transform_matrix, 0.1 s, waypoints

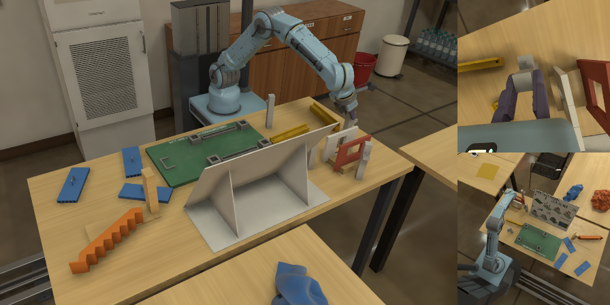R 650 185 134, 6 50 -86, 99 -11 1, 21. Base. Camera 1395 -780 809, -68 42 -60, 51 86 2
matrix: 0.090 0.994 0.064 0.650 0.858 -0.110 0.501 0.185 0.505 0.010 -0.863 0.134; gripper: 0.021
base: 0.000 0.000 0.000

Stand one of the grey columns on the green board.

matrix: 0.096 0.994 0.054 0.650 0.861 -0.110 0.496 0.185 0.499 -0.001 -0.867 0.158; gripper: 0.012
